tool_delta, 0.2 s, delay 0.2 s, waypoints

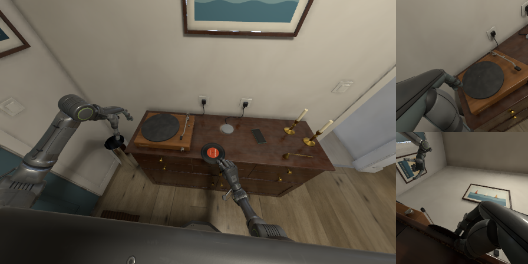R 144 810 425, -43 21 88, -9 -98 19, 6, tips 18 44 148, 28 68 149, 7 67 149, -12 48 78, -26 46 71. L -391 514 474, 0 100 0, -10 0 -100, 114, tips 18 13 147, 28 -124 148, 8 -124 149, -12 -47 79, -26 -46 71. Camera 1611, 0 76 65, 100 0 0

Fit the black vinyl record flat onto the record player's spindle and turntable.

R501500499500500500494t500507499i500493500m500496499r500500501l501500501 L500499500500500500500t500500500i500500500m499500500l500500500
